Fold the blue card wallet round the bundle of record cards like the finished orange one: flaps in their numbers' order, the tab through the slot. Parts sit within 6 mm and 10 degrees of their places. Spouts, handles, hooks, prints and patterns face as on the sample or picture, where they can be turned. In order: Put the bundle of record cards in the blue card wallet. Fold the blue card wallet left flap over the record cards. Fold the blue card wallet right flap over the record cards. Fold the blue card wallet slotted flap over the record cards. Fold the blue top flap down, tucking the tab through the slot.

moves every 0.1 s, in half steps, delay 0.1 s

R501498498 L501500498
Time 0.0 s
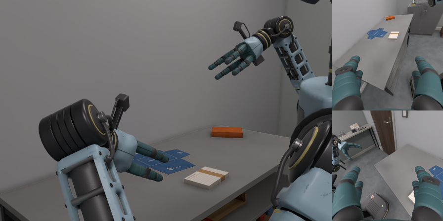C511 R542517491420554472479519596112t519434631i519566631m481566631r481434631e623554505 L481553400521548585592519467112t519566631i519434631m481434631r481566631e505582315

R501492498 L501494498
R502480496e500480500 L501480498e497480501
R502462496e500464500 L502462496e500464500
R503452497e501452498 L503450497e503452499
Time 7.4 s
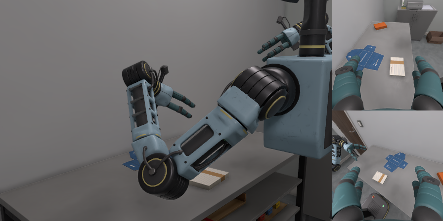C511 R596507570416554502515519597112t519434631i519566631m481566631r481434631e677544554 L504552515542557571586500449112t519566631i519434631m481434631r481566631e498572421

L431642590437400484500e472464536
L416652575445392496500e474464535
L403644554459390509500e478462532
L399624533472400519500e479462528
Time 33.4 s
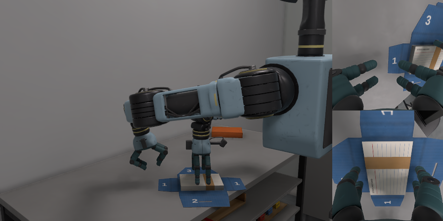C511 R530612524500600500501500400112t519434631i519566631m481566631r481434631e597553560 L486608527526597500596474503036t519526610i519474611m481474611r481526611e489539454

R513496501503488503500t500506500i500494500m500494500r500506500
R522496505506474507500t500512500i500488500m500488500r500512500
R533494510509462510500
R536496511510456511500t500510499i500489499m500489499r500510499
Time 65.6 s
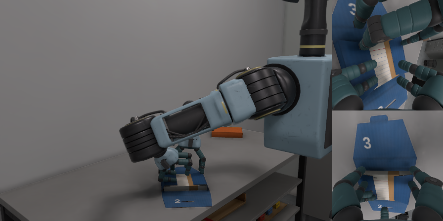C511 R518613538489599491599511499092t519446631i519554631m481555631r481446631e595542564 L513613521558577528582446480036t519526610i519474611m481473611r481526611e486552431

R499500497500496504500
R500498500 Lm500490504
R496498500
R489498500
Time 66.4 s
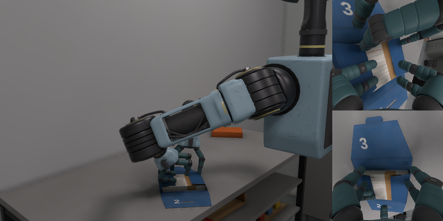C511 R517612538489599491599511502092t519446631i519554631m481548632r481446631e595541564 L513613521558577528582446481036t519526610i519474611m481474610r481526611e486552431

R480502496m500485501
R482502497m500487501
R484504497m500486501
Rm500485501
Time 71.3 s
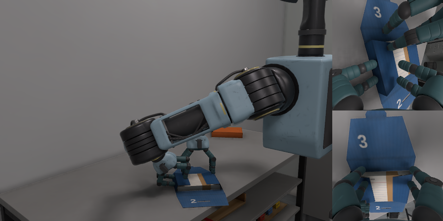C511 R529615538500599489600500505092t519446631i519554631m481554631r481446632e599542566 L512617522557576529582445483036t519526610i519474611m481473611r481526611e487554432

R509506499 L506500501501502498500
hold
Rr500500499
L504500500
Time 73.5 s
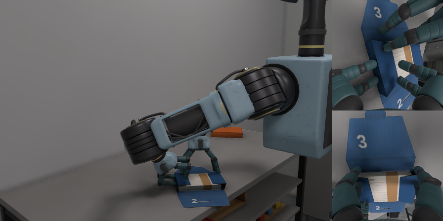C511 R530615538501599488600500504110t519437631i519563631m481568630r481434630e600542566 L512617522558576529581445482036t519526610i519474611m481474610r481526611e487554432

Rm500489504
Rm500489504r500503501
Rr500503501
Rm500490503
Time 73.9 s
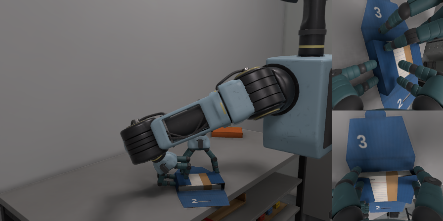C511 R530615538501599488600499504110t519437631i519563631m481564631r481437631e600542566 L512617522558576529581445482036t519526610i519474611m481474610r481526611e487554432

Rm500490503
hold
hold
Rm500490503
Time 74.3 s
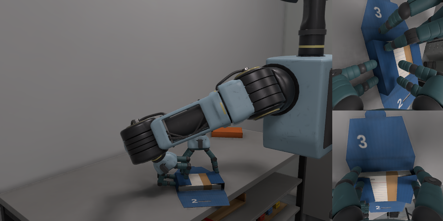C511 R530615538502599488600499504110t519437631i519563631m481563631r481437631e600542566 L512617522558576529581445482036t519526610i519474611m481474610r481526611e487554432

L501494498
L498480495500496500500
L503466493500494500500
L534464493
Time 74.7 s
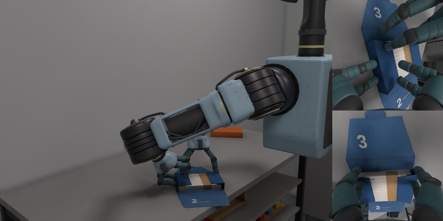C511 R530615538502599488600499504110t519437631i519563631m481563631r481437631e600542566 L512616522558576529581445483036t519526610i519474611m481474610r481526611e487553432

L560476493
L563496495500500500500
L545512497
Rm500492502 L522516499
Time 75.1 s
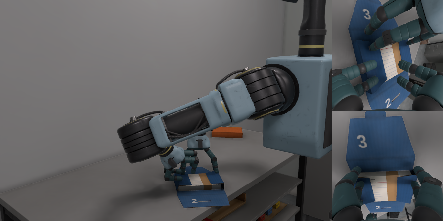C511 R530614538502599488600499504110t519437631i519563631m481562631r481437631e600542566 L520612520557576531582445484036t519526610i519474611m481474610r481526611e486552429

L509512499
R500506500 L501506498m500499501
R498506499m500493502 L496504498m500498502
R496506498r500499500 L493504497m500497503
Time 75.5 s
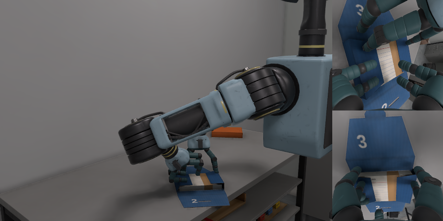C511 R530614538502599488600499504110t519437631i519563631m481561631r481439632e600542566 L522613521557576531582445484036t519526610i519474611m481476609r481526611e486553430

R494506498m500494502 L490502498m500496503
Rr500498500 L490502498m500495503
R496508498m500495502r500497500 L490502498m500494503
R498508499m500497501r500497499 Lm500493504
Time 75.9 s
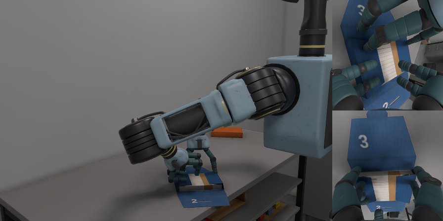C511 R529614538501599488600499504110t519437631i519563631m481560632r481439632e599542566 L521613520557576531582445484036t519526610i519474611m481477609r481526611e486553429

R498508499m500498501r500497499 Lm500492504
Rm500500501 Lm500491504
hold
Rm500501500r500497499 Lm500491504
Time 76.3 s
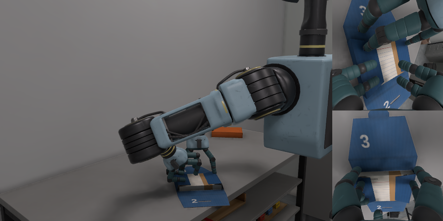C511 R528614538501599488600500504110t519437631i519563631m481559632r481438632e599542566 L520613520556577531582446484036t519526610i519474611m481476610r481526611e486552429

Lm500491504
Rm500501499 Lm500491504
Rm500502499 Lm500491504
Lm500490504
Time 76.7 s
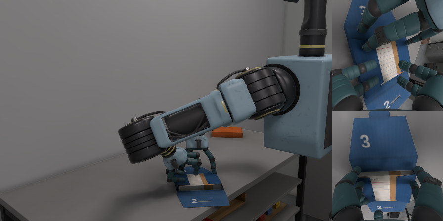C511 R528614538501599488600500504110t519437631i519563631m481560632r481437631e599542566 L520613520556577531583446484036t519526610i519474611m481475610r481526611e486552429

Rm500502500
Rm500501500r500498499 Lm500490504
Lm500490504
hold
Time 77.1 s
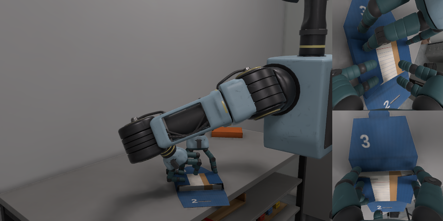C511 R528614538501599488600500504110t519437631i519563631m481564631r481437631e599542566 L520613520556577530583446484036t519526610i519474611m481475610r481526611e486552429

Rr500498499 Lm500489504
hold
Rm500497501
Rm500496501 Lm500489504
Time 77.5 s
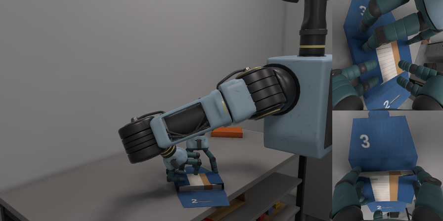C511 R528615538501599488600500504110t519437631i519563631m481566630r481436631e599542566 L520613520556577530583446484036t519526610i519474611m481475610r481526611e486552429

Rr500499500
Rm500495502 Lm500488504
Rm500494502 L496508498
hold
Rm500493503 L494508498m500488505
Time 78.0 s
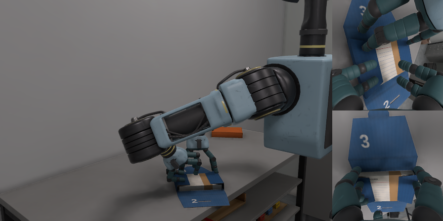C511 R528615538501599488600500504110t519437631i519563631m481566630r481436631e599542566 L520613520556577530582446484036t519526610i519474611m481474610r481526611e486552429

Rr500501500 L494508498
R502508501502500501500m500493503
R502510501r500502501
R503512499502500501500m500492503r500503501
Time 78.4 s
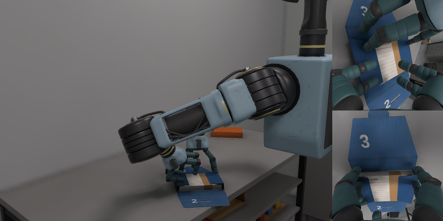C511 R528615538502599488600499504110t519437631i519563631m481565630r481435630e598542565 L520613520556577530583446484036t519526610i519474611m481474610r481526611e486552429

hold
R503514499m500492503r500504502 Lm500488505
Rm500492503r500505502 L500506500
Rm500491502r500506502 L500502500m500487505
L501494498
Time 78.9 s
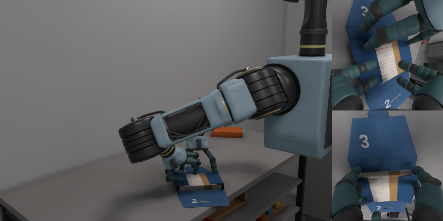C511 R528615538502599489600499504110t519437631i519563631m481564631r481434630e598542565 L520612520556577530583446484036t519526610i519474611m481474611r481526611e486552429

Rr500507502 L500484496
R504514500 L498480490501494498500
Rm500494502r500507503 L495484481497480497500m500492501
Rr500507503 L495492472491464496500m500501497
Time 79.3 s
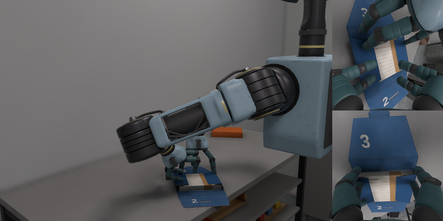C511 R528615538501599488600499504110t519437631i519563631m481560631r481435630e599542566 L519610519556576532582445486036t519526610i519474611m481468616r481526611e485551428

Rm500496502r500508503 L493498460485448494500m500505495
Rm500497502 L489500454483438493500m500505496
Rm500498502r500509503 L488502451483432493500
L488502451482430492500m500501499
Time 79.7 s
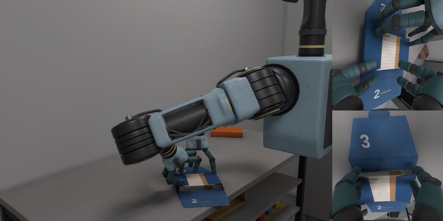C511 R528615538501599488600499504110t519437631i519563631m481560632r481435631e599542566 L517609512547578542580442518036t519526610i519474611m481473612r481526611e484549417

Rm500499501r500509503 L488502451482428492500
R506516501r500509503 L489500454481428494500
Rm500499500 L489500454481428494500
Rm500499500r500510503 L489500454481430494500
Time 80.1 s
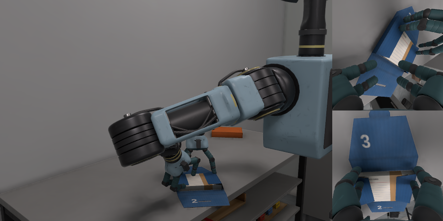C511 R528615538501599488600499504110t519437631i519563631m481561632r481436631e599542566 L515610504529581550561444556036t519526610i519474611m481473611r481526611e485545405

Rm500501500 L489502454482430492500
L489502454482428492500e508488471
Rm500501500r500510503 L488502456482428492500
L488506456481432494500
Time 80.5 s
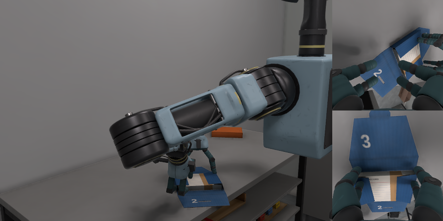C511 R528615538501599488600500504110t519437631i519563631m481562632r481436631e599542566 L512610495511586550528449582036t519526610i519474611m481473611r481526611e487542397

Rr500510503 L491522455483440495500
L495538456486452496500
L498550464493472497500
Rr500511503 L499550476496488498500
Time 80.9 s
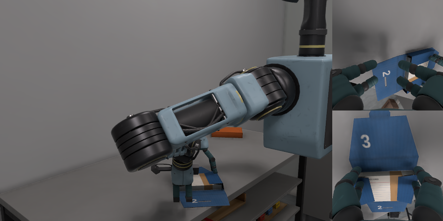C511 R528615538501599488600500504110t519437631i519563631m481565631r481436631e599542566 L510615487498590543496457590036t519526610i519474611m481473611r481526611e489543394

L501540487
Rm500496501 L502528494
L503516499
Rm500495502
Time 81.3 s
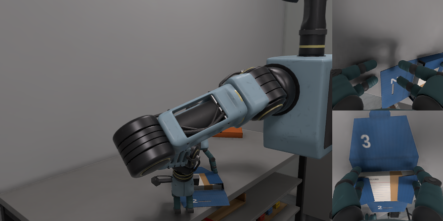C511 R528615538500599488600500504110t519437631i519563631m481565630r481436631e599542566 L510622484497591542493458590036t519526610i519474611m481474611r481526611e490544393

hold
Rm500494502r500511503
hold
Rm500493502
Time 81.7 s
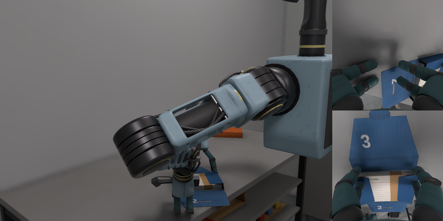C511 R528615538500599488600500504110t519437631i519563631m481565630r481436631e599542566 L510622484497591542493458590035t519526610i519475610m481475610r481526611e490545393

Rr500512503 Li500498501
Rm500494502 Li500497502m500498502
Rm500494502 Lm500497502
Rr500511503
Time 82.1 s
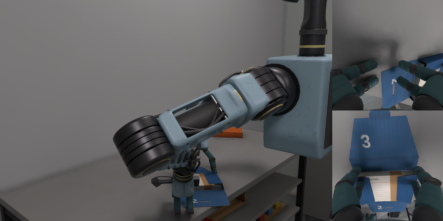C511 R528615538500599488600500504110t519437631i519563631m481563631r481437631e599542566 L510622484497591542493458590035t519526610i519475610m481475610r481526611e490545393

hold
Li500497502m500497502
Rm500497502 L502502505
L499500513i500496502m500496502
Rm500498502r500510503 L497500518500498500500
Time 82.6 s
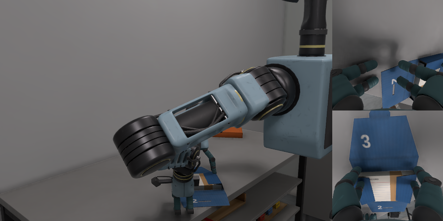C511 R528615538500599488600500504110t519437631i519563631m481561631r481438631e599542566 L510622484497591542493458591036t519526610i519474610m481474610r481526611e490545394

L495500522i500497502
Rm500499501 L497500518i500497502m500497502
Rr500509503 L498500514
Rm500499500 L501498509504500502500
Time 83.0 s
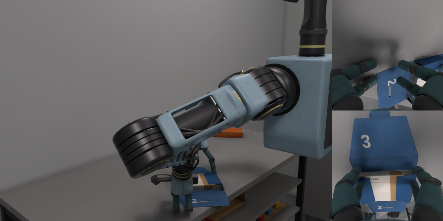C511 R528614538501599488600500504110t519437631i519563631m481561632r481438631e599542566 L509621487496591541492458591037t519526610i519473611m481473611r481526611e489546396

Rm500500499 L501494509508500501500
L501486509514500502500
Rm500501500 L501478507521500502500i500500499
Rm500501500r500508503 L501472507525500502500i500501498m500501498
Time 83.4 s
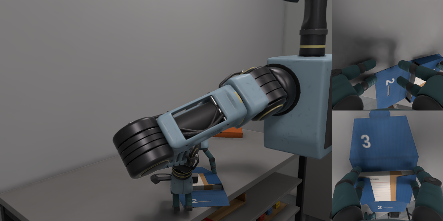C511 R528615538500599488600500504110t519437631i519563631m481561631r481438631e599542566 L509620488496589545492455589038t519526610i519472612m481471613r481526611e489546395

L502466510525500502500i500502498m500503497
L503460514525500502500i500501499m500504496
L501454522523500501500m500504495
L500450530522500501500m500504495
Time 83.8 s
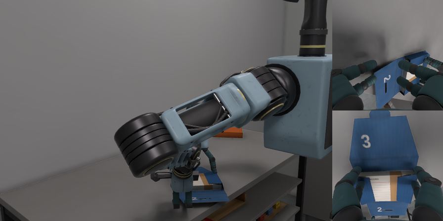C511 R528614538500599489600500504110t519437631i519563631m481563631r481438632e599542566 L509615488495582557493443582036t519526610i519474611m481470614r481526611e491542389

L500452541517500501500m500503496
Rr500507502 L497456547514498502500
L498462551511498500500m500499501
L497474549508498501500m500497502
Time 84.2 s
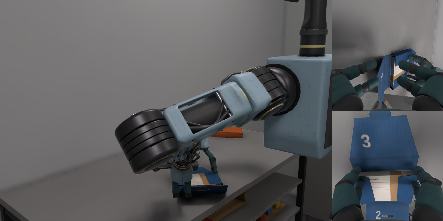C511 R528615538500599488600501504110t519437631i519563631m481564631r481438632e599542566 L509606493495576565494435576036t519526610i519474611m481477607r481526611e491541388

Rr500507502 L493500536504494502500m500497503
Rm500497502 L488528523500488500500m500496504e492522529
L485544515496484498500m500496503
Rm500495502 L482550512495482496500m500497502
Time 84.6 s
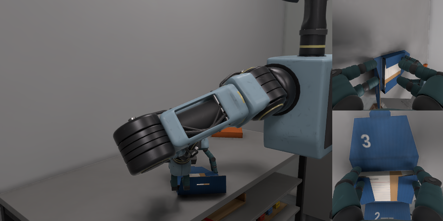C511 R528615538500599488600501504110t519437631i519563631m481565630r481437631e599542566 L507605500493574567492433574036t519526610i519474611m481475609r481526611e489544393

L484552511495484491500m500498502
Rm500493503r500507502 L486548512496488489500
Rm500492503 L489540510496492489500m500498501
L493530510498492490500m500499500
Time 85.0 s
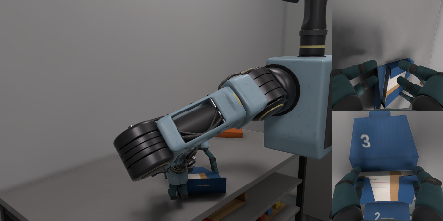C511 R528615538500599488600500504110t519437631i519563631m481566630r481437631e599542566 L504614502490576564481436574036t519526610i519474611m481473612r481526611e489548398

Rm500491503r500507502 L495518507497486492500
Rm500490503 L497510507493480495500
L496504505491474492500m500500499
Rm500490503 L495500507488472488500
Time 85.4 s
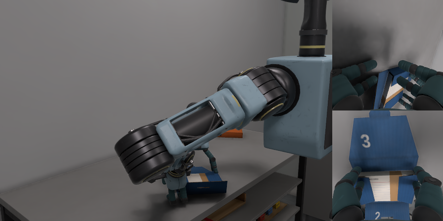C511 R528615538500599488600500504110t519437631i519563631m481566631r481437631e599542566 L503618503489578561472438574036t519526610i519474611m481472612r481526611e489551400

L495494507487470486500m500500499
Rm500492502 L496490509487472486500
L494486513486476487500
Rm500495501 L497482518490482489500
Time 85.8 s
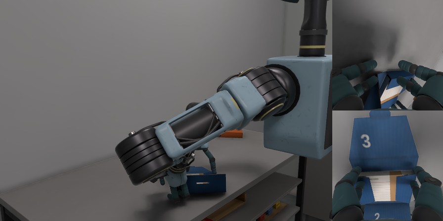C511 R528615538501599488600500504110t519437631i519563631m481561632r481437631e599542566 L502618503486584553455447572036t519526610i519474611m481473611r481526611e489553404

Rr500507502 L498480521m500500499
Rm500496502 L499482523496494498500
Rm500497502 L499482522497494501500
L500480520498490504500
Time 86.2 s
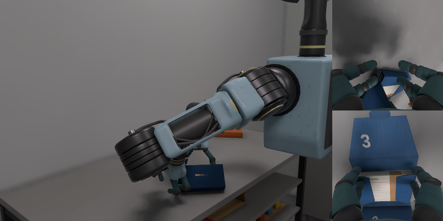C511 R528615538500599488600500504110t519437631i519563631m481561631r481437631e599542566 L501615506486587548447453571036t519526610i519474611m481474610r481526611e488553408

Rm500497501 L504478517498484506500
Rm500498501r500506502 L509476515497480507500e498506536
L513480516496476509500m500499500
L516486518495474511500
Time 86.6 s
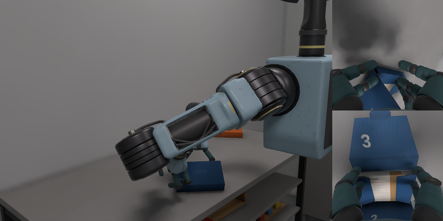C511 R528615538501599488600500504110t519437631i519563631m481561632r481438631e599542566 L501611509480587545443453567036t519526610i519474611m481474610r481526611e487555413

Rm500499500 L520496519496472514500
L522504520496472515500
L524512521497472516500m500499501
Rm500500501 L523518518497474516500
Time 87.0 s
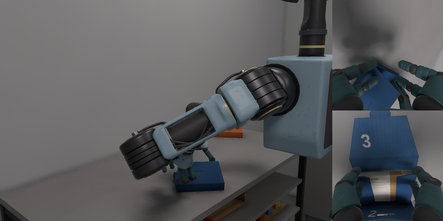C511 R528615538500599488600500504110t519437631i519563631m481561632r481438631e599542566 L504610512467586538436450558036t519526610i519474611m481474610r481526611e488559423

Rm500501500r500505502 L517528512
L508532506m500498501
L504524502499498502500
Lm500496502
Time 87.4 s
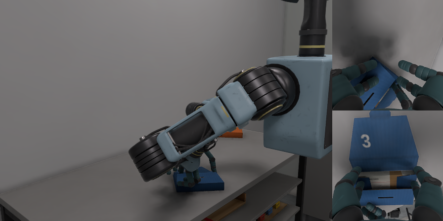C511 R528615538501599488600500504110t519437631i519563631m481562631r481437631e599542566 L507614514457584533433446551036t519526610i519474611m481476609r481526611e492563430

Lm500494504
Rm500501500 Lm500492505
Lm500491506
Lm500490506
R505512498502498501500 Lm500489507
R507510499501498503500 Lm500488507
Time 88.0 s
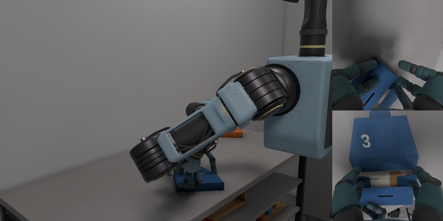C511 R528615538500599488600500504110t519437631i519563631m481562631r481437631e599542566 L507615514457584533433446551036t519526610i519474611m481478607r481526611e492564431

R507506499501498507500 Lm500487508
R509502499501500509500 L499508502m500487508
R509500499502500510500r500502501 L499512502m500486508
R507500499501500509500m500501501r500497499 L499514502m500485508
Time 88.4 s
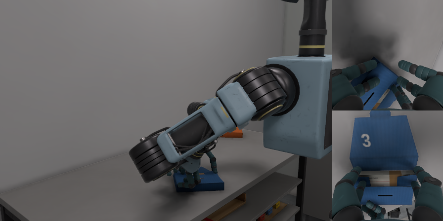C511 R529614538498599488600502504110t519437631i519563631m481562631r481441633e600542567 L507614514458584533433446551036t519526610i519474611m481477608r481526611e492564430

Rr500496498 L500516500m500484508
R504504500m500502500r500496498 L497518501m500483509
L497518501m500482509
Lm500480509
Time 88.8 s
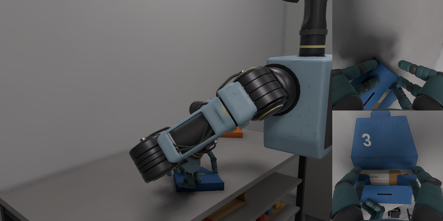C511 R529613538496599488600505505110t519437631i519563631m481562632r481438631e602541567 L507615514458585533433447551036t519526610i519474611m481478608r481526611e492564430

Rm500503499 Lm500479510
Lm500478510
Lm500477510
Rm500503498 Lm500476510
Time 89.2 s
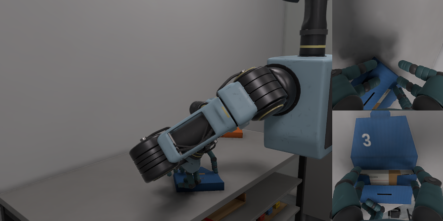C511 R529613538496599488600505505110t519437631i519563631m481562632r481437631e602542567 L507615514459585533432447551036t519526610i519474611m481478608r481526611e492564430

Rm500503498
Lm500475509
Rm500503499
Rm500503499 Lm500474509
